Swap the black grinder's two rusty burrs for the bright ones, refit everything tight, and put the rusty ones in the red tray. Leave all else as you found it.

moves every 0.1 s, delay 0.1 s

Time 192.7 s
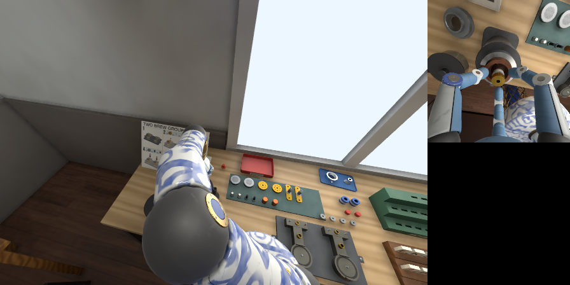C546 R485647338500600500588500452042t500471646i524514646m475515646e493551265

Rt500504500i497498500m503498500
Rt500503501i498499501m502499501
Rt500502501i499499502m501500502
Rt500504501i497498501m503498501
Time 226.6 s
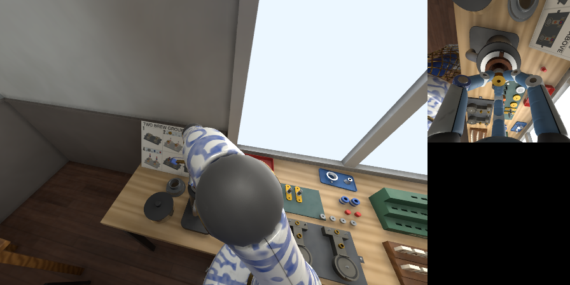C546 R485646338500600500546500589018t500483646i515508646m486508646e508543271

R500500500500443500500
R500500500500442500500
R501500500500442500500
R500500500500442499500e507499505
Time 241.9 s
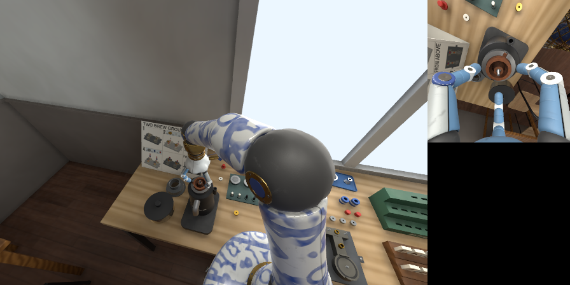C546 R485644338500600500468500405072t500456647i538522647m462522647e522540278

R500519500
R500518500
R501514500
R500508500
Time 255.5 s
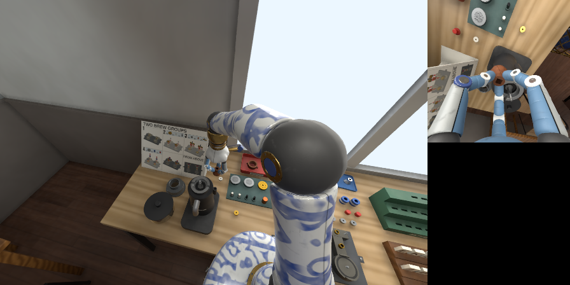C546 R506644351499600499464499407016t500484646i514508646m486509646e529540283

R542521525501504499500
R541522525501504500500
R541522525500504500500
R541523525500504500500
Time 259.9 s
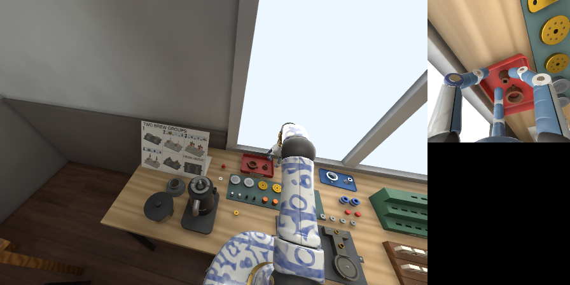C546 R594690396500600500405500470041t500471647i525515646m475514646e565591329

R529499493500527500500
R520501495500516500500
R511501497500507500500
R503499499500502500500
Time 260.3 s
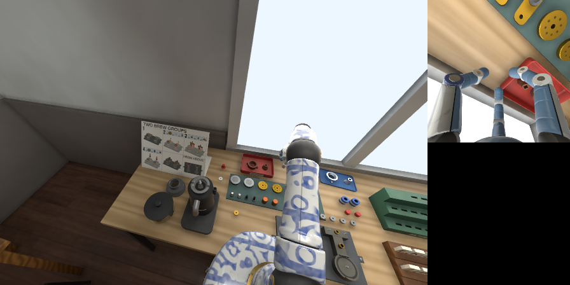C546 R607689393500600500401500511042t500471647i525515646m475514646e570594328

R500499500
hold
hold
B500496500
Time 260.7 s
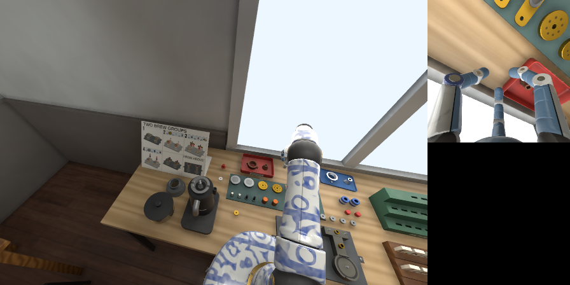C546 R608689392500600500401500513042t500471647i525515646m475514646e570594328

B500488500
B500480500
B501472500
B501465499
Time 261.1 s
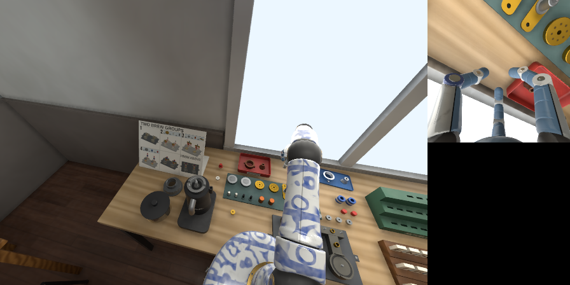C546 R608689392500600500401500513042t500471647i525515646m475514646e569594328

B501457499
B501452500
B501447500
B501443499
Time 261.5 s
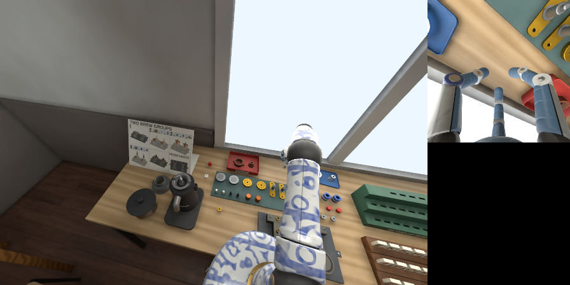C546 R608689392500600500401500513042t500471647i525515646m475514646e567594329

B501440499
B501439500
B501439500
B501440499
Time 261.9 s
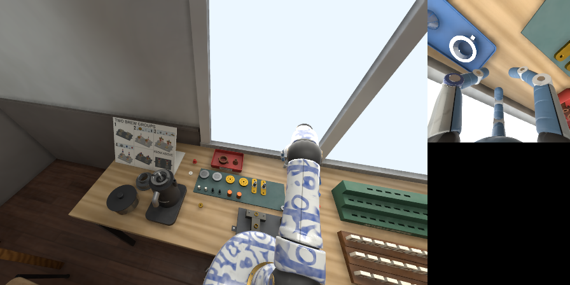C546 R608689392500600500401500513042t500471647i525515646m475514646e567594329

B501442499
B501444500
B501448500
B501454499
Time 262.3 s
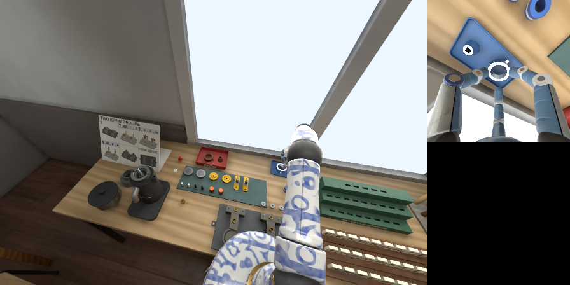C546 R608689392500600500401500513042t500471647i525515646m475514646e567594329

B501461499
B501467500
B501474500
B500483500
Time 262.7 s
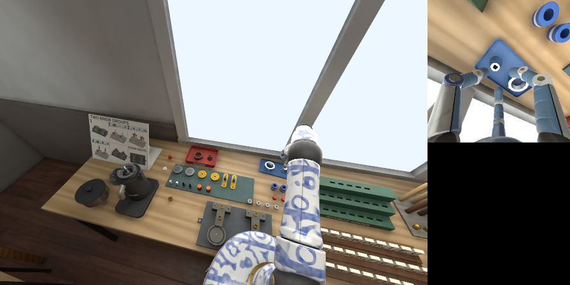C546 R608689392500600500401500513042t500471647i525515646m475514646e569594328

B500492500
hold
hold
hold
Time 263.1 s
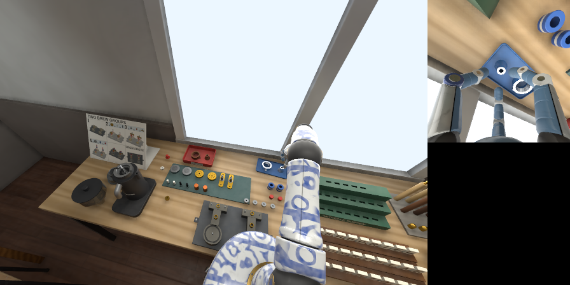C546 R608689392500600500401500513042t500471647i525515646m475514646e570594328

hold
R496505503
R493510505
R494515504
R498517501500499500500
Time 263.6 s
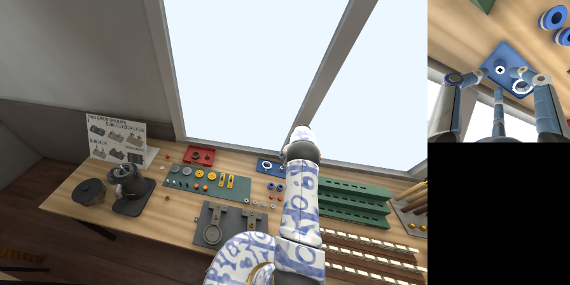C546 R607691393500600500401500513042t500471647i525515646m475514646e570596329

R500517500
R500517500
R500517500
R500515500
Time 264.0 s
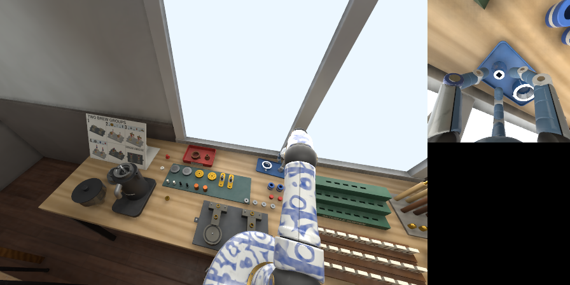C546 R606698394500600500401500512042t500471647i525515646m475514646e570601330

R500508500
R500503500
hold
hold
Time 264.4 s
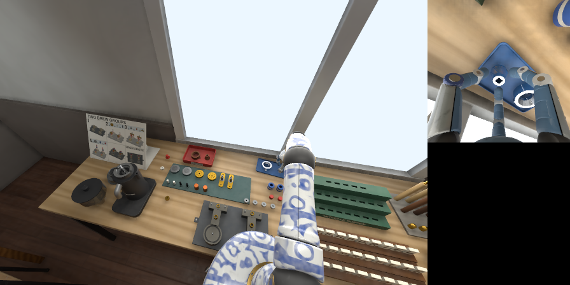C546 R606703394500600500401500512042t500471647i525515646m475514646e571604330

Rt500503500i498499500m502499500
Rt500505500i496498500m504498500
Rt500505500
Rt500505500i496497500m504498500
Rt500505500i496497500m504497500
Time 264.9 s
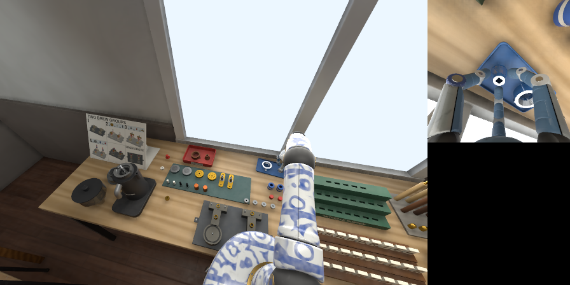C546 R606703394500600500401500512034t500476647i522513646m478513647e571604330

Rt500505500i496497500m504497500
Rt500505500i496498500m504497500
Rt500505500i496498500m504498500
Rt500505500i496498500m504498500
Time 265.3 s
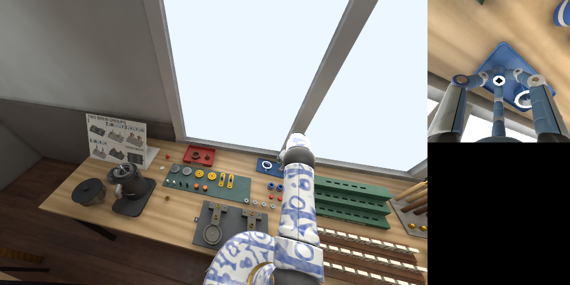C546 R606703394500600500401500512023t500482647i518510646m482510647e571604330

Rt500503500i496498500m504498500
Rt500503498i496498498m504498498
Rt500507496i490494494m510494494
Rt500512493i485491490m516491490
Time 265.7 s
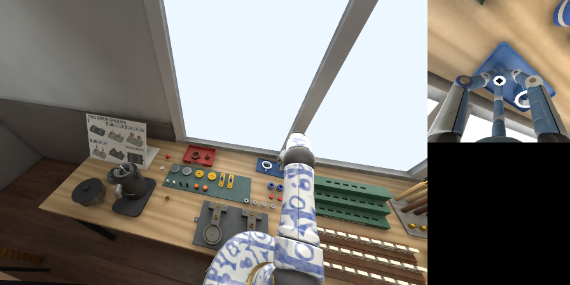C546 R606703394500600500401500512019t500484647i515509647m484509647e571604330

Rt500513494i484491491m516491491
hold
Rt500512494
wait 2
R500491499
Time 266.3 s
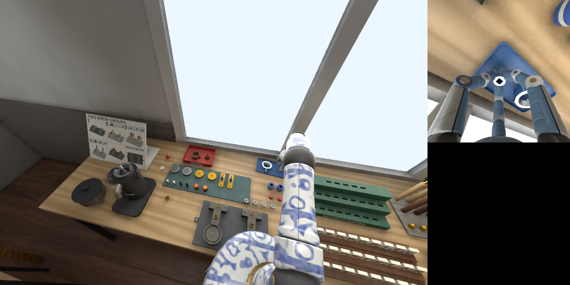C546 R606703394500600500401500512016t500485646i515509646m485508646e571604330

R497482498
R486475493
R473472488
R463470483
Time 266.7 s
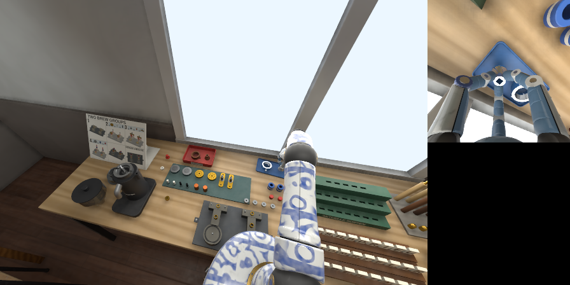C546 R604697393500600500401500512016t500486646i515509646m485508646e568597329

R457470480500499500500
R455471479e466456485
R454472479
R453473479499499500500
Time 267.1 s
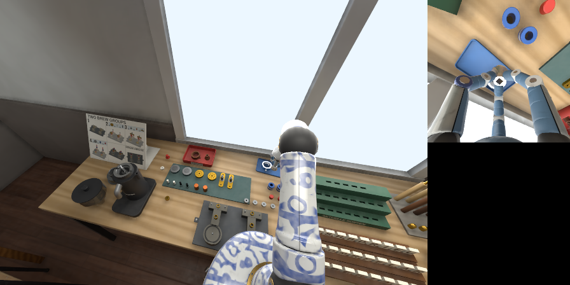C546 R587684385500600501401500511016t500486646i515509646m485508646e556576324

R453474479
R453474479
R452475479499499501500
R452475478
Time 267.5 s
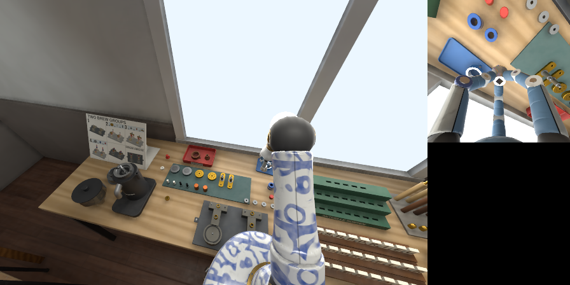C546 R567673376501600501401501510016t500486646i515509646m485508646e543561314

R453475478499499500500
R453476479499499500500
R453476479e479482472
R452476479499499501500e481484472
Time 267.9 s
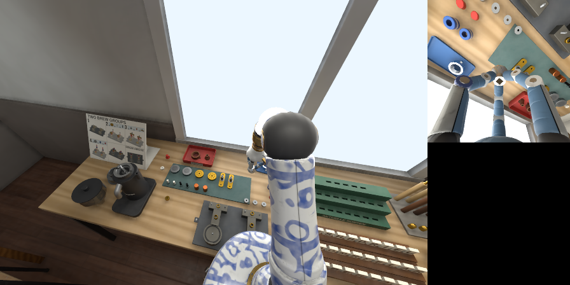C546 R547663366501600501400501509016t500486646i515509646m485508646e534551302

R452476478
R452477478499499500500
R452477479
R452477479
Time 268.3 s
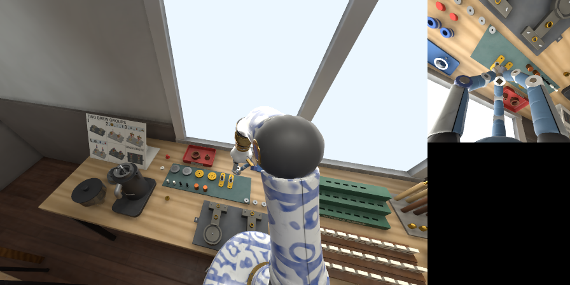C546 R526653357500600501400500507016t500486646i515509646m485508646e528544290

R453477479500499501500
R453477479
R453477478499499500500
R453478479499499500500
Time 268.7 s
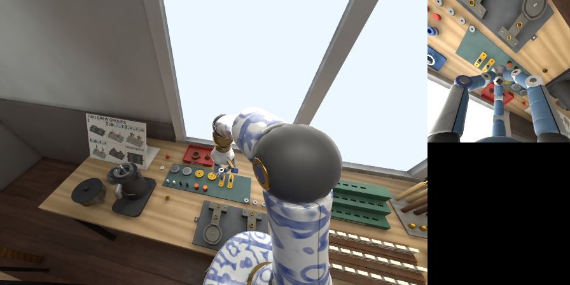C546 R506643348500600501400500506016t500486646i515509646m485508646e525540280

R456479481
R465484484
R476489489
R488494495
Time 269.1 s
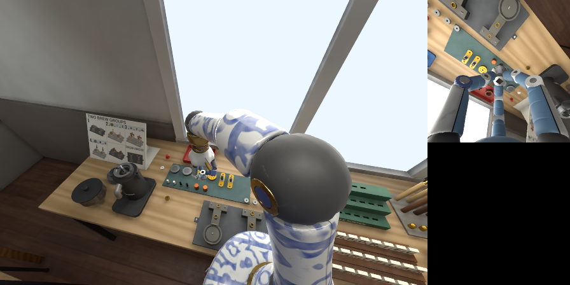C546 R488635339501600500400501506016t500486646i515509646m485508646e523538274

R496498498
hold
hold
hold
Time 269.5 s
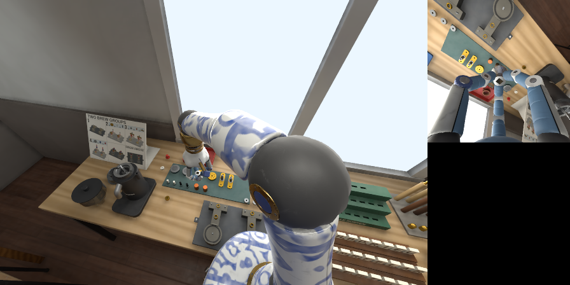C546 R485633338500600500400500505016t500486646i515509646m485508646e523538274

B500503500
B500507500
B500513500
B499518500
B499523500
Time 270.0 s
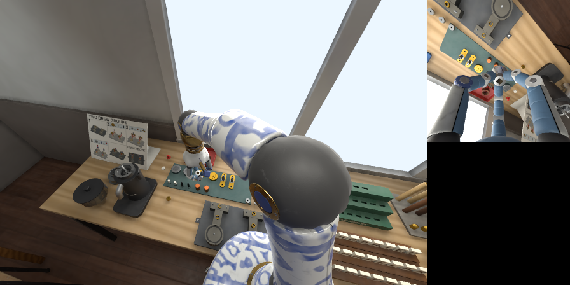C546 R485633338500600500400500506016t500486646i515509646m485508646e522538274

B499528500
B500532500
B500536500
B499539500
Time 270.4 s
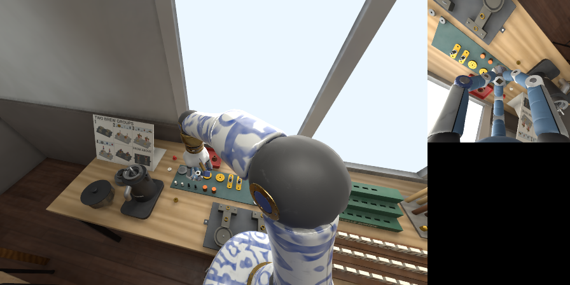C546 R485633338500600500400500506016t500486646i515509646m485508646e523538274

B499542500
B499544500
B499547499
B499549499
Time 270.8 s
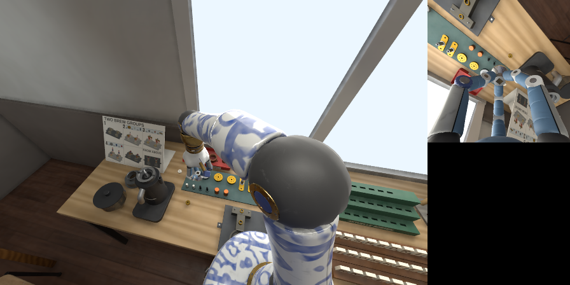C546 R485633338500600500400500505016t500486646i515509646m485508646e523538274

B499549500
B499549500
B499548500
Ri485492492m515490491 B499547500
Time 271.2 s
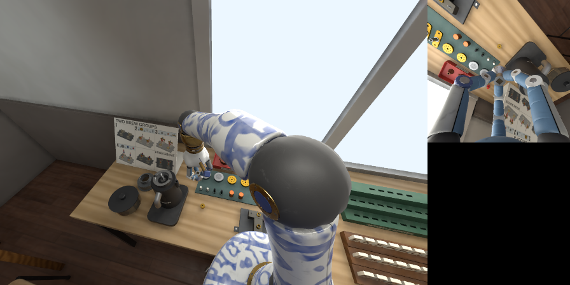C546 R485633338500600500400500505016t500486646i515509646m485508646e523538274

B498546500
B498544500
R500499500 B499541500
B500538500
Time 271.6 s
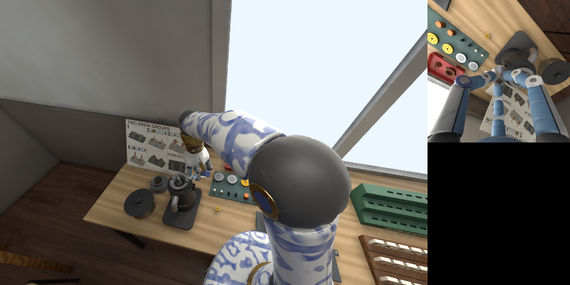C546 R485633338500600500400500505016t500486646i514509646m485508646e523538274

B500534500
B499530500
B499525500
B499521500
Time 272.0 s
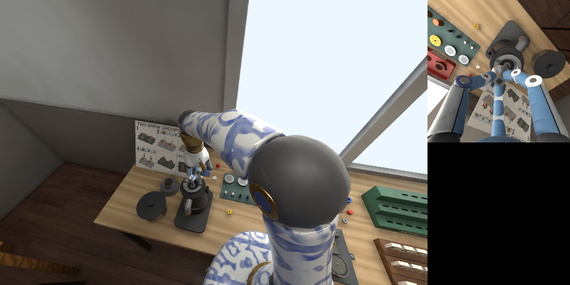C546 R485633338500600500400500505016t500486646i514509646m485508646e523538274

B500516500
B500510499
B500505500
hold
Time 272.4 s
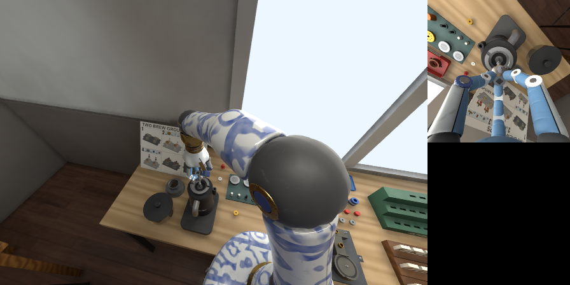C546 R485633338501600500400501505016t500486646i514509646m485508646e523538274

hold
Rm516491491
hold
hold
R501505500
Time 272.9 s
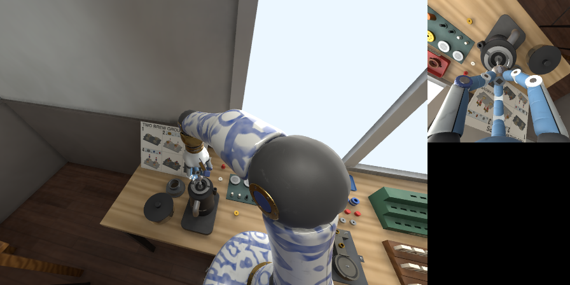C546 R485633338500600500400500505016t500486646i515509646m485508646e523538274

R502510499
R502511499
R501509499
hold
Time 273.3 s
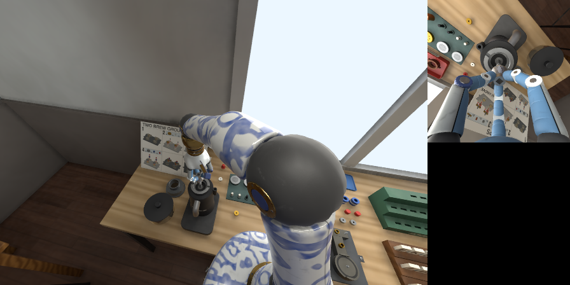C546 R485637338500600500400500506016t500486646i515509646m485508646e522539274

hold
R501500500
hold
hold
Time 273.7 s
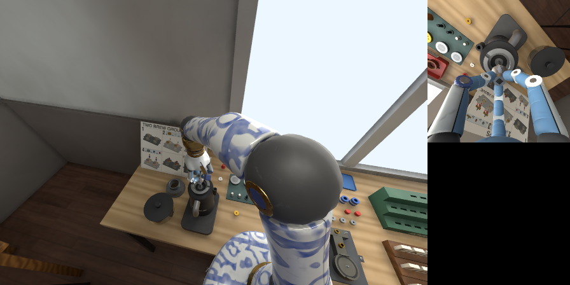C546 R485638338500600500400500506016t500486646i515509646m485508646e522539275

hold
R500500499500499500500
R501502500
R502504500500499501500
R502505500
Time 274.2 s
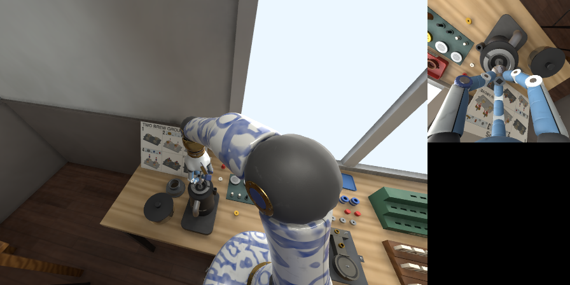C546 R485639338500600500400500505016t500486646i515509646m485508646e522539275

R500504500
R500505500
R500505500
R500505500
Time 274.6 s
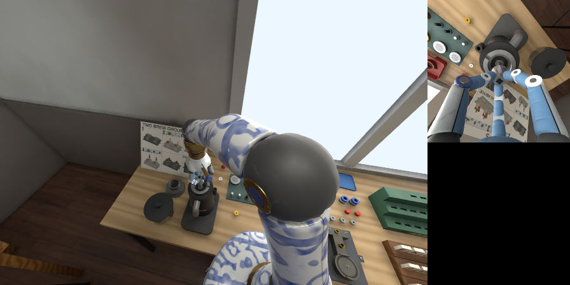C546 R486641338500600500400500504016t500486646i515509646m485508646e521539276

R500505500
R500505500
R501505500
R501505500
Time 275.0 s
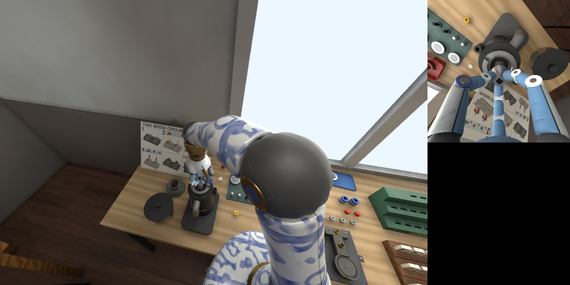C546 R486644338499600500400500504016t500486646i515509646m485508646e521540277

R500505500
R500504500
R500504500
R500505500
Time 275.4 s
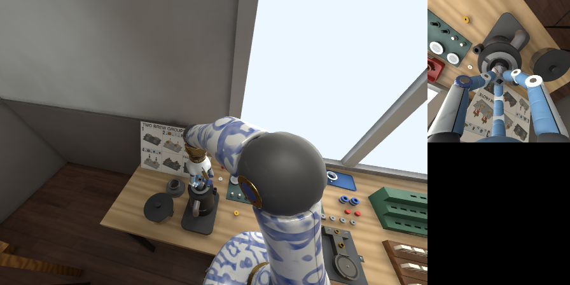C546 R486646338500600500400500504016t500486646i515509646m485508646e520540277

R500505500
R500505500
R500505500
R500505500
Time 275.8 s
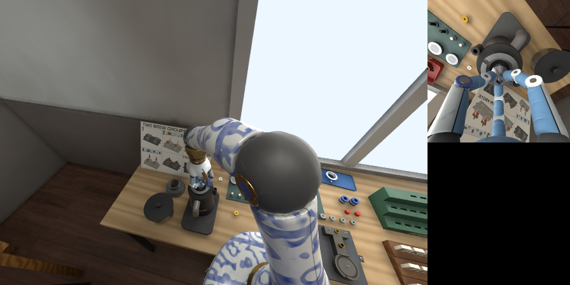C546 R486648338500600500400500504016t500486646i515509646m485508646e519541278

R500505500
R501505500
R501505500
R500505500
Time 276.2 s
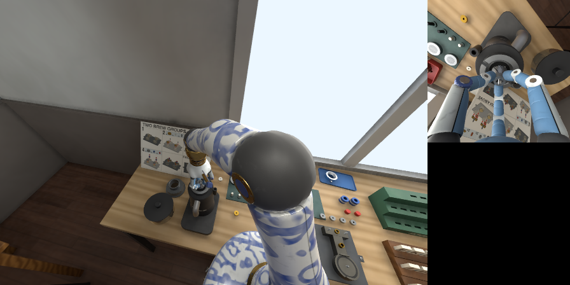C546 R486651338500600500400500504016t500486646i515509646m485508646e519542279

R500506500
R500505500
R500503500
R500503500
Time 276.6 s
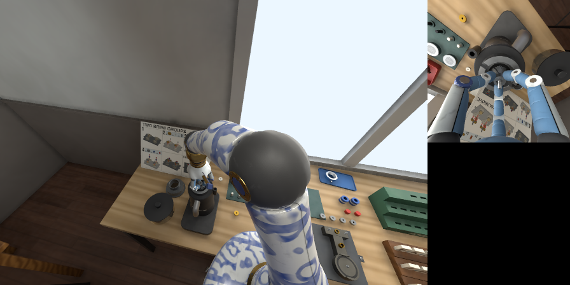C546 R486653338499600500400499504016t500486646i515509646m485509646e518542280

R500500500
Rt500510495m516491491
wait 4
Ri486492492m516492491
Rt500505498i493496497m508496496
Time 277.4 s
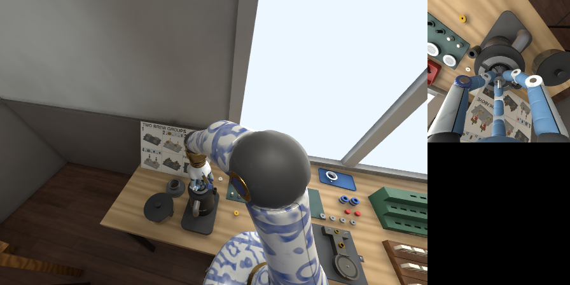C546 R486653338499600500400500504016t500486646i515509646m485508646e518542280

R500499500t500499500i499500500m500499500
Ri501501500m499500500
R500497500t500499500i501501500m499501500
R501487500t500498500i502501500m499501500
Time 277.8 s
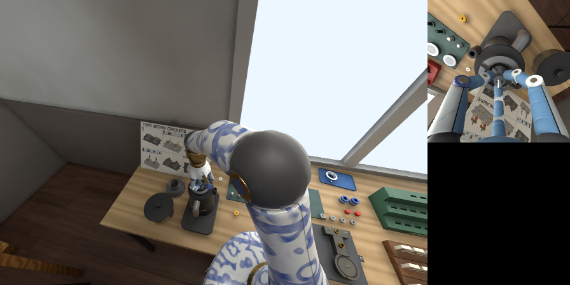C546 R486652338500600500400500504020t500484646i516510646m484509647e518542280

R501477500t500497500i503501500m498502500
R502475502501499499500t500491500i507504500m493504500
R504478507500497499500i505503500m494503500
R512486520500495500500t500494500i504502500
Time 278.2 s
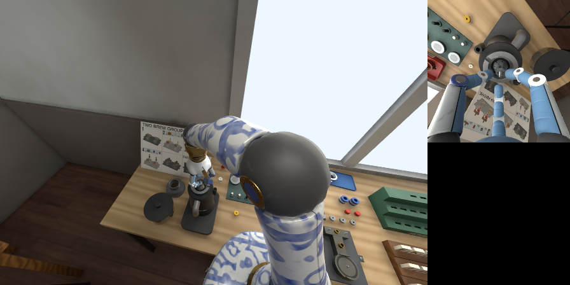C546 R486644338500600501400500503030t500478646i521512646m480512646e521540277

R520496533500492500500t500497500i502501500m498501500
R525508541500488500500
R526517543500486500500
R525526542500484500500
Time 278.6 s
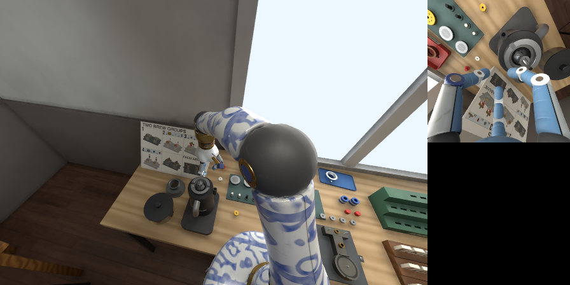C546 R495644353500600500401500489038t500473646i523513646m477513647e522542284

R523533538500483499500
R520540533501482499500
R517545528501482500500e499526533
R515549523501482500500e499528532
